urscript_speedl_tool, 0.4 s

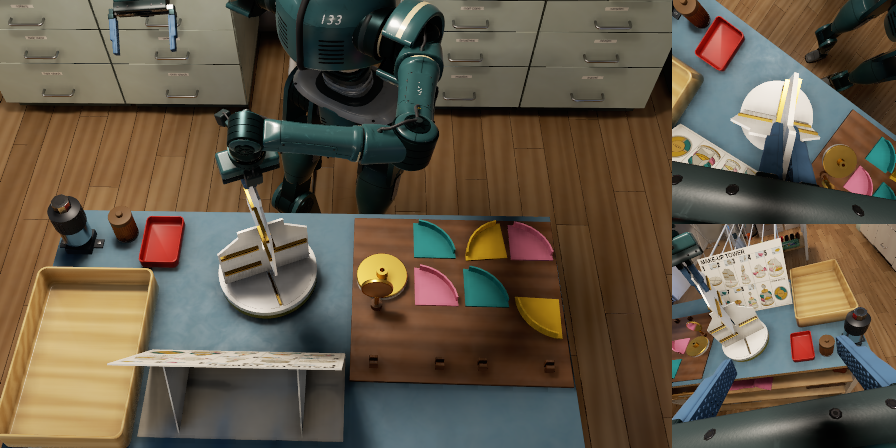R -430 1121 1234, 5 56 -83, -100 2 -5, 110. L -197 1199 930, -9 97 24, 94 0 35, 5. Base. Camera 1527, -2 82 57, 100 2 0

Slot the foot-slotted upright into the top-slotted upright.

speedl(in_tool([0.000, 0.000, 0.000, 0.00, 0.00, 0.00]), a=5) # right
rq_move(0) # right
speedl(in_tool([-0.029, -0.001, 0.130, 0.00, 0.00, 0.00]), a=5) # left
rq_move(255) # left
set_base([0.000, 0.000, 0.000])
